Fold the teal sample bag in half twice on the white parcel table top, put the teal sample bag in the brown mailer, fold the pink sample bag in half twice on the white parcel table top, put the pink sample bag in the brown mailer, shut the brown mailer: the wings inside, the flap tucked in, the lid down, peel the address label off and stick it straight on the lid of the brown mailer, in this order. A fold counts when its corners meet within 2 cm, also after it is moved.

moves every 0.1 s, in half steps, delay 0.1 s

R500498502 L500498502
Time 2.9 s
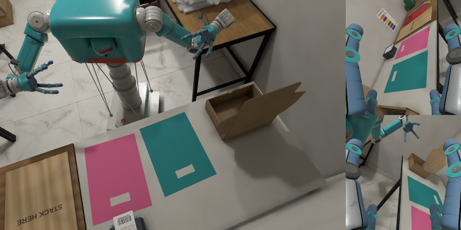C561 R370668391594507533531520407126t500427623i572500623m500572623r428500623e293708423 L520667431430511429429497570126t500573623i573500623m500427623r427500623e526722495

L500498500
L496494498500502502500
L490490495500506506500
L485486491497510512500
L479480488497514516500e503500490
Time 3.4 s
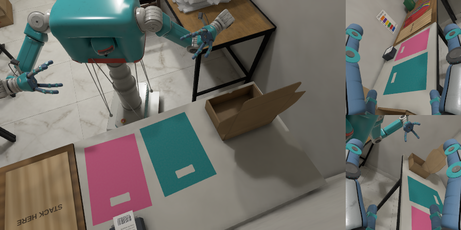C561 R370668391594507533531520407126t500427623i572500623m500572623r428500623e293708423 L519667431429509431430496571126t500573623i573500623m500427623r427500623e526722494

L473474486498516520500e505498490
L467468483500520524500e505498482
L463464481500524528500e504498474
L462460479501528532500e504498472
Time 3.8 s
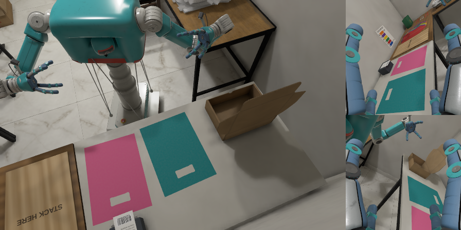C561 R370668391594507533531520407126t500427623i572500623m500572623r428500623e293708423 L513661427420497440441487580126t500573623i573500623m500427623r427500623e527722491

L460454479505530537500e505498468
L460450479509534541500e505498466
L460448479512538545500e505498464
L464446475518540548500e505496462
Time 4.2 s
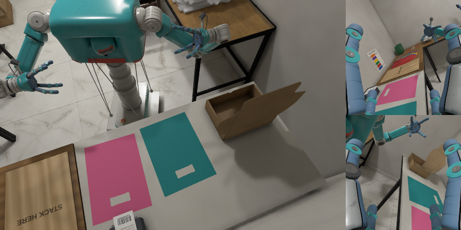C561 R370668391594507533531520407126t500427623i572500623m500572623r428500623e293708423 L504651423412476460467470590126t500573623i573500623m500427623r427500623e529721484

L468446471524544548500e505494460
L471446464530546551500e505492458
L472450454538548551500e503492458
L474456444546548550500e503490458
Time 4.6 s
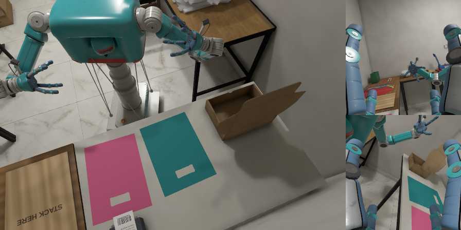C561 R370668391594507533531520407126t500427623i572500623m500572623r428500623e293708423 L496638415418445484519447583126t500573623i573500623m500427623r427500623e530719473

L473464434554550548500e501490458
L468474419560552547500e501488456
L461488407567552543500e501484456
L452508398575552540500e501484460
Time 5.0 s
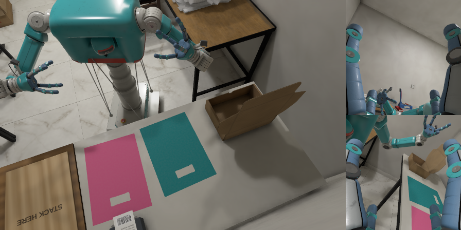C561 R370668391594507533531520407126t500427623i572500623m500572623r428500623e293708423 L490631398437424484567436539126t500573623i573500623m500427623r427500623e531716462

L442528391582550535500e501482462
L431546388588550531500e501480460
L417562385598550530500e500476454
L409566386606552530500e496472446
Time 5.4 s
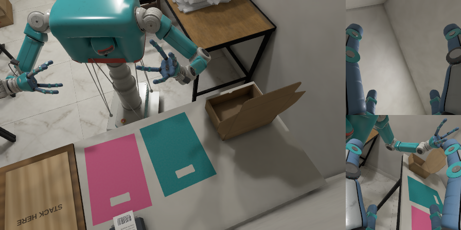C561 R370669391594507533531520407126t500427623i572500623m500572623r428500623e293708423 L476639372446427457584455470126t500573623i573500623m500427623r427500623e530711452

L410556401608550533500e493464437
L412544419604544530500
L411540437602540526500
L411542455601534522500e487448435
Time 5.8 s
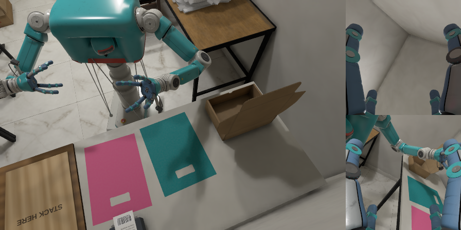C561 R370668391594507533531520407126t500427623i572500623m500572623r428500623e293708423 L456653350439460431568519429126t500573623i573500623m500427623r427500623e527703438

L414548477599528516500e487444441
L420552494598522510500e484444445
L427554512594518503500e484442451
L438554527591512497500e484440455
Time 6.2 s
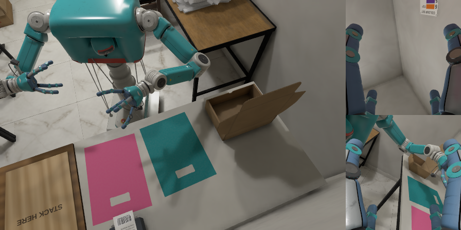C561 R370668391594507533531520407126t500427623i572500623m500572623r428500623e293708423 L437665346427505432549574453126t500573623i573500623m500427623r427500623e524691425

L453552538587506491500e485440461
L466548545581500486500e485444467
L478540552576496484500e482444471
L487534557568494479500e484446475
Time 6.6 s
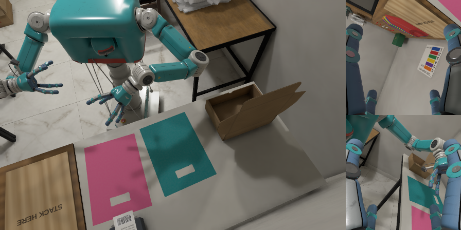C561 R370668391594507533531520407126t500427623i572500623m500572623r428500623e293708423 L428677353426544449552585499126t500573623i573500623m500427623r427500623e521682419

L499528558562492477500e486450479
L508520557556488474500e487452483
L514514553548488474500e485456485
R500496502 L516508549540488475500e487460489
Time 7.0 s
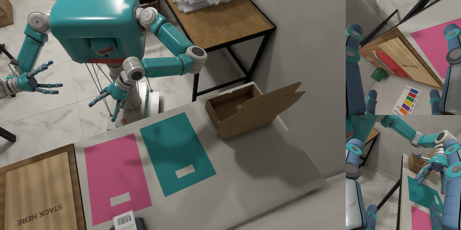C561 R370669391594507533531520407126t500427623i572500623m500572623r428500623e293708423 L427684366439574473563566541126t500573623i573500623m500427623r427500623e518670415

L518504546534488477500e487462491
L521500542530490476500
L519496534526490480500
L516494527519492483500
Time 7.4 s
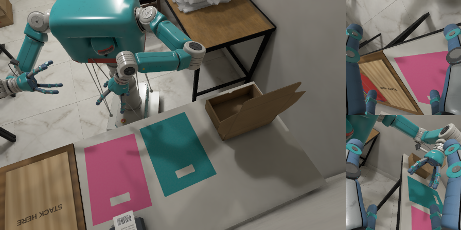C561 R370668391594507533531520407126t500427623i572500623m500572623r428500623e293708423 L432686377456589491568540562126t500573623i573500623m500427623r427500623e516662413

L512494523513494487500
L509496517509496491500
L505496508504498494500
hold
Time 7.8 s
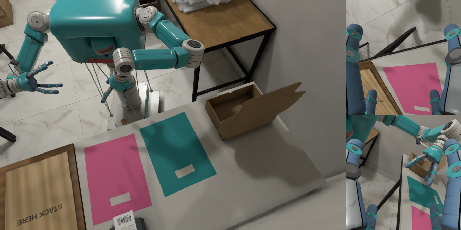C561 R370668391594507533531520407126t500427623i572500623m500572623r428500623e293708423 L435686382465594500568526569126t500573623i573500623m500427623r427500623e515659412

hold
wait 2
L500496504
hold
hold
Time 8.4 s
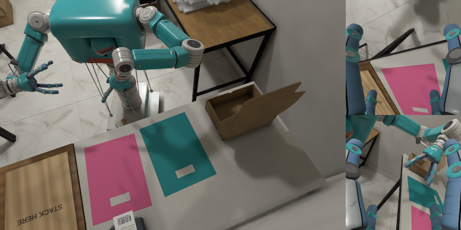C561 R370668391594507533531520407126t500427623i572500623m500572623r428500623e293708423 L435686382466594500568524569126t500573623i573500623m500427623r427500623e514659412

L500496502
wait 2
B500500502
B502500508
B504500518
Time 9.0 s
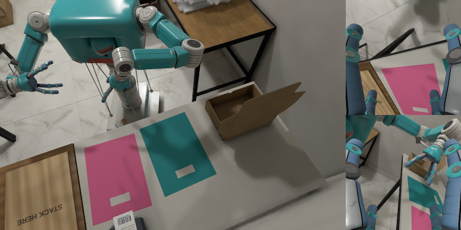C561 R370668391594507533531520407126t500427623i572500623m500572623r428500623e293708423 L435685382466594500568525569126t500573623i573500623m500427623r427500623e514659412

B506501529
L504496504 B507502537
R502498500 B509503543
L502498500502498500500 B511505549
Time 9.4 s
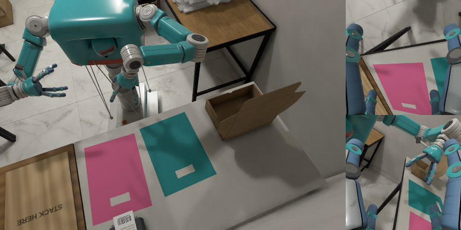C561 R378668386590507542540520411126t500427623i572500623m500572623r428500623e298708412 L445685384466594497561525576126t500573623i573500623m500427623r427500623e520659419

R502498498 B513506555
L502500500500500500500 B514508557
L500498500 B515511557
B516513556
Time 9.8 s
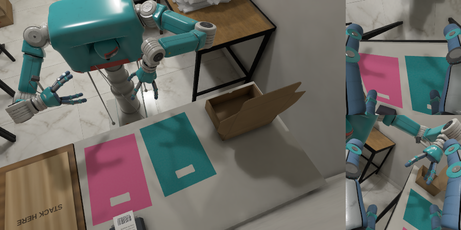C561 R403668376577507563561520423126t500427623i572500623m500572623r428500623e320708380 L467685390468594489540524588126t500573623i573500623m500427623r427500623e532659445

B516516556
B516518557
R502498502 B516521556
B516524554
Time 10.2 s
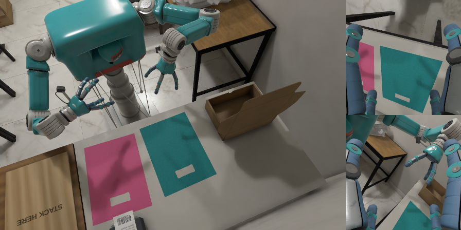C561 R428668371560507579577520440126t500427623i572500623m500572623r428500623e347708356 L488685400471594481518524595126t500573623i573500623m500427623r427500623e537659468

B516527552
B516529549
B517532544
B517534539
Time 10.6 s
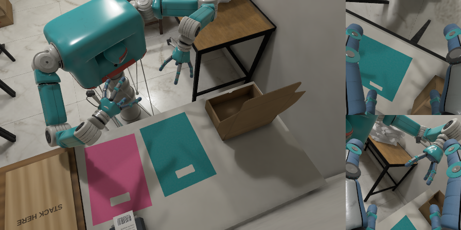C561 R449668372544507590587520456126t500427623i572500623m500572623r428500623e368708343 L501685412475594476499524597126t500573623i573500623m500427623r427500623e537659486

B517536533
B516537527
L500498500 B514539518
R498498500 B511540508
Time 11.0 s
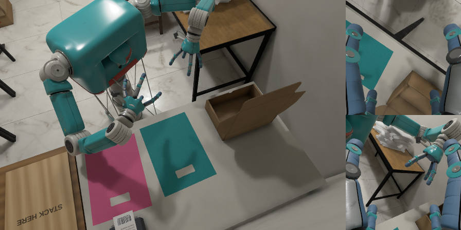C561 R467668375529507595593520470126t500427623i572500623m500572623r428500623e393708333 L512685423479594473484524596126t500573623i573500623m500427623r427500623e535659503

B509542499
L496496502 B506543490
B504543480
B506543479
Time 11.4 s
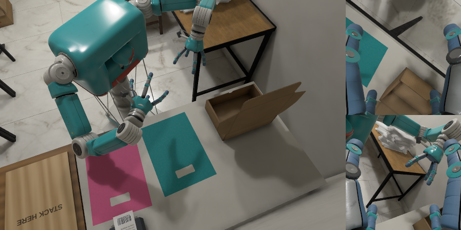C561 R470668374527507596594520472126t500427623i572500623m500572623r428500623e401708330 L515685423480594472482524595126t500573623i573500623m500427623r427500623e535659507

R498496502 B511541474
L504500500 B516541449
L498498496500502500500 B520540427
R494498498 L494496498 B523538414
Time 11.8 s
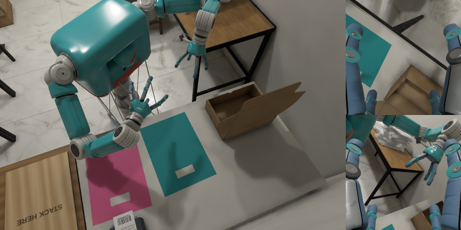C561 R470668369531507595593520468126t500427623i572500623m500572623r428500623e399708329 L517685416479594473486524596126t500573623i573500623m500427623r427500623e541659500

L500498498 B526535406
R500498498 B528532400
B528529399
B527526402
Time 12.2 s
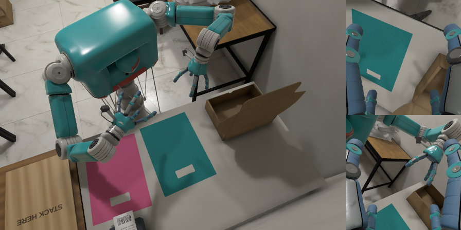C561 R458668352552507585583520448126t500427623i572500623m500572623r428500623e379708329 L515685386473594479509524597126t500573623i573500623m500427623r427500623e558659459

R498498502 B526523408
B525521415
L498498500 B522518425
B517517437
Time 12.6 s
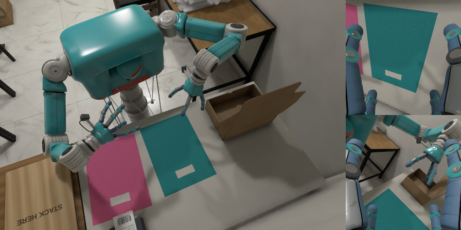C561 R448668342565507576573520435126t500427623i572500623m500572623r428500623e367708332 L509685367470594484524524594126t500573623i573500623m500427623r427500623e563659435

R500496502 B512515453
L500496504
R502496504
L500496506
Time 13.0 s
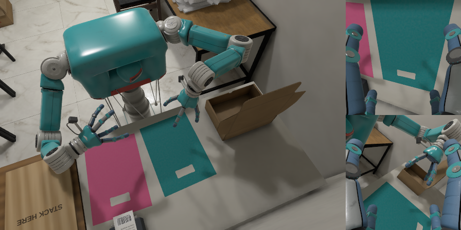C561 R441668338572507569567520428126t500427623i572500623m500572623r428500623e358708336 L504686357469594487533524591126t500573623i573500623m500427623r427500623e564659417

R500498502
hold
hold
hold
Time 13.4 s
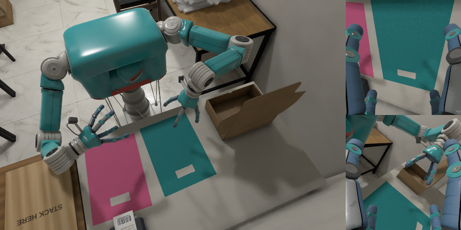C561 R441669337572507569566520428126t500427623i572500623m500572623r428500623e358708336 L504685356468594487534524591126t500573623i573500623m500427623r427500623e564659416

hold
hold
R502500500498500500500t500501500i499500500m500499500r501500500 Lt500499500i499500500m500501500r501500500 B500500500
R514510497486498503500t500509500i491500500m500491500r509500500 L500506498500500498500t500491500i491500500m500509500r509500500
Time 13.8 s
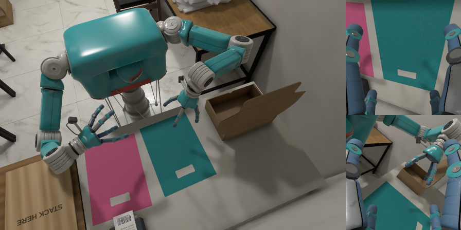C561 R441669337572507569566520428126t500427623i572500623m500572623r428500623e358708336 L504685356468594487534524591126t500573623i573500623m500427623r427500623e564659416

R531524492471494508500t500512500i488500500m500488500r512500500 L503516492502500496500t500488500i488500500m500512500r512500500
R551542484457490513500t500511499i489500499m500489499r511500499 L505526484502500494500t500489500i489500500m500511500r511500500
R566554479442488518500t500508499i490500499m500490499r510500499 L506536480503500492500t500492500i489500500m500511500r511500500
R572558480436488519500t500506500i489500500m500489500r511500500 L506538480503500490500t500494500i489500500m500511500r511500500
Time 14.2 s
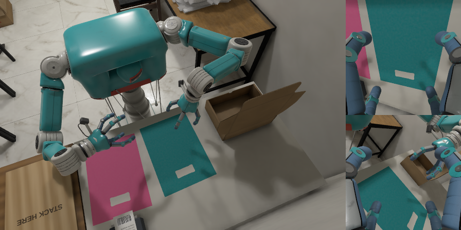C561 R449677335567530568570506429106t500440623i559500623m500559623r441500623e363703333 L505690354472595488535522591107t500560623i560500623m500440623r440500623e563660414

R572560482434486517500t500505500i488500500m500488500r512500500 L506536480503500490500t500495500i489500500m500511500r511500500
R572562482436486517500t500505500i488500500m500488500r512500500 L504536480503500490500t500495500i489500500m500511500r511500500
R572562480436488519500t500506500i488500500m500488500r512500500 L506538480505500490500t500494500i489500500m500511500r511500500
R572560482436488517500t500508500i489500500m500489500r511500500 L506538480503500492500t500492500i489500500m500511500r511500500
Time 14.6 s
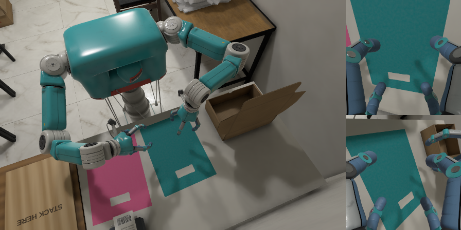C561 R467694329551572547579482442083t500448623i544500623m500544623r456500623e380688328 L507700348480598492536515592084t500552624i545500624m500455624r455500624e560664409

R568560483441488515500t500509500i495500500m500495500r505500500 L506538478503500492500t500491500i495500500m500505500r505500500
R553558486451490514500t500509500i496500500m500496500r504500500 L510540479503500492500t500491500i495500500m500505500r505500500
R539558489461494511500t500510500 L512544477t500491500
R525556494478496504500t500507499i487500497m500487497r513500497 L518548477500500498500t500497499i492500498m500508498r508500498
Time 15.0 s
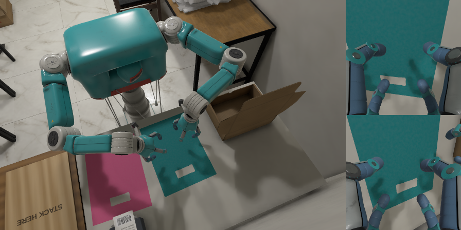C561 R479708324540590520586471458065t500459623i538500623m500538623r462500623e391684329 L509710343484599494537512592066t500541624i538500624m500462624r462500624e557668406

R512550499490498501500t500502500i499500500m500499500r501500500 L520548477500500498500t500488497i479500494m500521494r521500494
R502540500t500507499i492500498m500492498r508500498 L518538479t500496499i496500499m500504499r504500499
R500528502t500501500i505500501m500505501r495500501 L511528485t500499501i506500502m500494502r494500502
R500514504 L504512494i511500503m500489503r489500503
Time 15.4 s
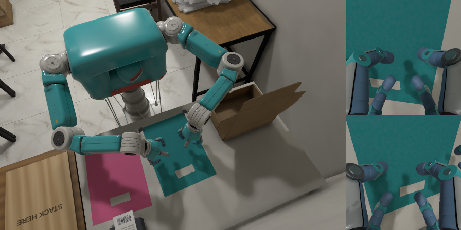C561 R480717324539591516587470460053t500465622i531500622m500531622r469500622e392687330 L513719339485599494537511592048t500534622i528500621m500472621r472500621e556672405

L502500500
Lt500501500
hold
hold
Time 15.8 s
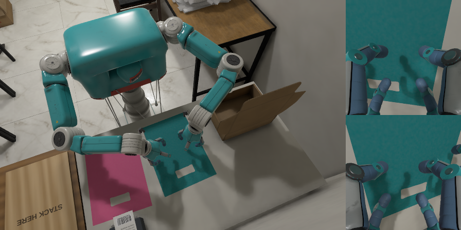C561 R480719324539591516586470460059t500464623i536500623m500536623r464500623e392688330 L513720338485599494537511592060t500537623i536500623m500464623r464500623e556673404

hold
R498494502
hold
R498494502
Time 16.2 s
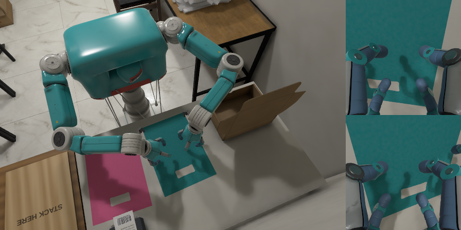C561 R480718324539591516586470460059t500464623i537500623m500537623r463500623e391688330 L513720338485599494537511592060t500537623i537500623m500463623r463500623e556673404

hold
hold
hold
R498512506 L500510504
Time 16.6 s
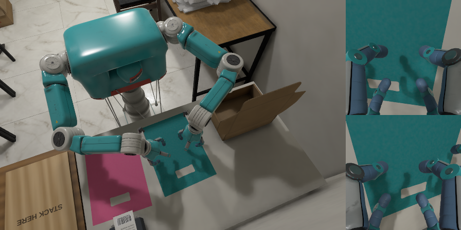C561 R480718324539591516586470460059t500464623i537500623m500537623r463500623e391688330 L513720338485599494537511592060t500537623i537500623m500463623r463500623e556673405

R493528509 L499524510
R491544513 L499538514
R491550513500498500500 L501544514500498500500
R493542509 L499538510
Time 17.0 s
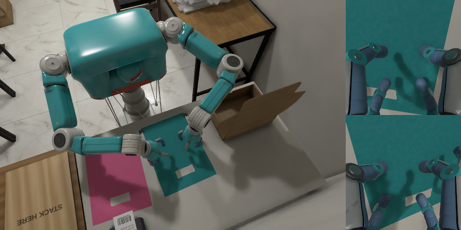C561 R479727327539591517587470460059t500464623i537500623m500537623r463500623e389694331 L514728340485599494536511593060t500537623i537500623m500463623r463500623e557677406

R496528504 L500526506e500508502
R500518502 L498516502
R500510502 L500508500
L500508502
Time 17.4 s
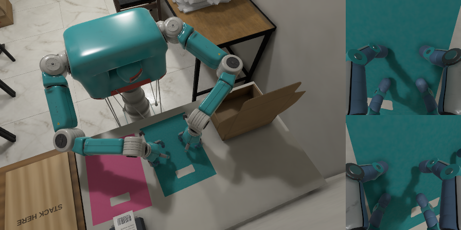C561 R478732327539591517587470460059t500464623i537500623m500537623r463500623e388697332 L514732341485599493536512593060t500537623i537500623m500463623r464500623e557678407

R500500500 Lr499500500
hold
Rt500499501
hold
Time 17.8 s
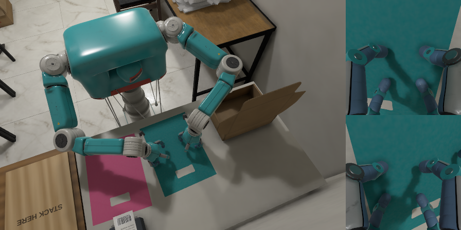C561 R478732327539591517587470460059t500464622i537500623m500537623r463500623e388697332 L514732341486599494536511593060t500537623i537500623m500463623r464500623e557678407

hold
R500502500 L500506502r498500501
R500504500
R500506500 L500504502
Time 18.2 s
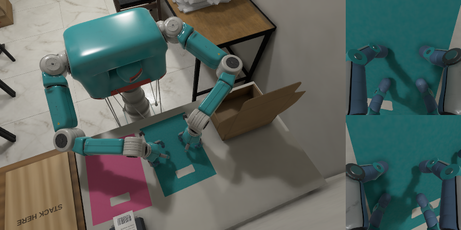C561 R478732327539591517587470460059t500464623i537500623m500537623r463500623e388697332 L514732341486599494536511593060t500537623i537500623m500463623r464500623e557678407

Rt500498500 Lt500500501
Rt500498501
Rt500497501
hold
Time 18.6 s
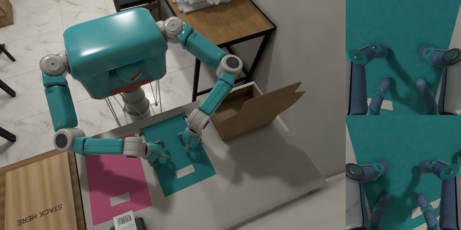C561 R478732327538591517587471460059t500464623i537500623m500537623r464500623e388697332 L514732341486599494536511593060t500536623i537500623m500463623r464500623e557678407

Rt500502501i496500500m500496500r504500500 Lt500495500i495500500m500505500r503500500
Rt500511500i488500500m500488500r512500500 Lt500488500i488500500m500512500r512500500
R498506500t500511500 L502504502t500487500i488500500m500512500
R496506500t500512500i488500500m500488500r512500500 L504504502t500487500i487500500m500513500r512500500
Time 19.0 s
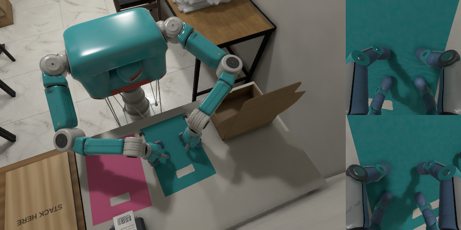C561 R478733327538591517587471460046t500471623i530500623m500530623r470500623e388697332 L514732341486599494536511593045t500529623i530500624m500470624r469500623e557678407

R496504500t500511500i488500500m500488500r512500500 L504504504t500488500i487500500m500513500r512500500
R496502498t500511500i488500500m500488500r512500500 L504502504t500489500i487500499m500513499r512500500
R496502498t500506500i493500500m500493500r507500500 L506502504t500495500i493500499m500507499r511500500
R494500500t500509496i486500493m500486493r514500493 L504502504t500496500i494500499m500506499r505500500
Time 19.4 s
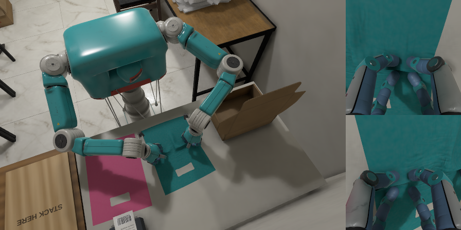C561 R477734327539591517587470461019t500485623i517500623m500517623r483500623e387697332 L515732341485599494536511593016t500514623i516500623m500484623r484500623e558678407

R494500500t500514492i479500487m500479487r521500488 L504502504t500499500i499500500m500501500r501500500
R496500500t500512494i483500490m500483490r517500490 L504502504t500490495i485500492m500515492r513500492
R496500500t500508496r512500494 L506502504t500482489i474500482m500526482r525500483
R496498500 L506500502i476500483m500524483r523500484
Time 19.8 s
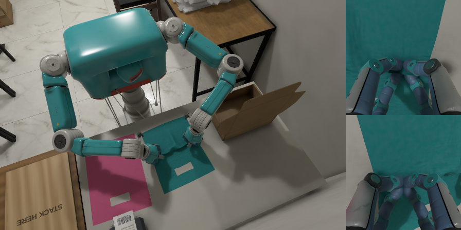C561 R476735326539591517587470460003t500492620i508500619m500508619r492500619e386698332 L516733342485599494536511593003t500508621i509500621m500491621r491500621e558679408

R494498500t500508495i488500493m500488493r513500493 L504498502t500487492i481500487m500519487r519500488
R494500500 L504498502t500489494i483500490m500517490r516500490
R496500500 L504498504t500490494i485500491m500515491r515500491
R496500500 L506500504t500491495i486500492m500514492r513500492
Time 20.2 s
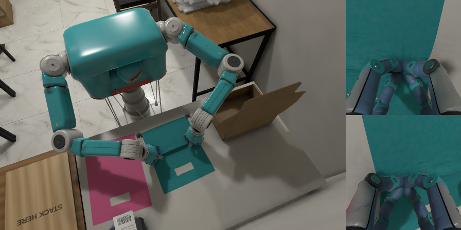C561 R475735326539591517587470460003t500491620i508500619m500508619r492500620e385698332 L517733342485599494536511593003t500508621i508500621m500492621r491500621e559679409

R494500498 L506500504t500492496i488500493m500513493r512500494
R494500498t500509495i486500492m500486492r514500492 L506500504t500493496i489500493m500511493r511500494
R494500498t500511493i484500489m500483489r516500489 L506500504t500494497i490500494m500511494r510500495
Rt500513492i481500487m500481487r518500487 L506502502t500495497i491500495m500509495r508500496
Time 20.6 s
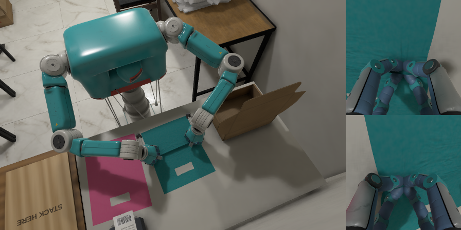C561 R475735326539591517587470461003t500492620i508500620m500508620r492500620e385698332 L518733342485599493536512593003t500508621i509500621m500491621r491500621e559679410

R494500500t500514491i479500485m500479485r520500486 L506502502t500495498i492500496m500508496r507500496
Rt500515491r521500485 Lt500496498i493500497r507500497
Rt500514491r520500486 Lm500507496r506500497
R496500498i480500486m500480486 Lt500497498i494500497
